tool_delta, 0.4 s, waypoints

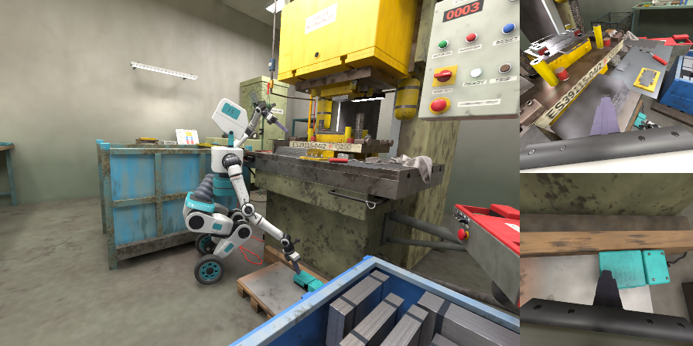R 290 853 1305, 39 91 12, 43 -7 -90, 0. L 194 -67 1634, 77 62 -19, -24 0 -97, 0. Base. Camera 890, 1 16 99, 100 -4 0

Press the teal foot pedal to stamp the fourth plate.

R493499513500500500500 L500500501500500500500 B500500500
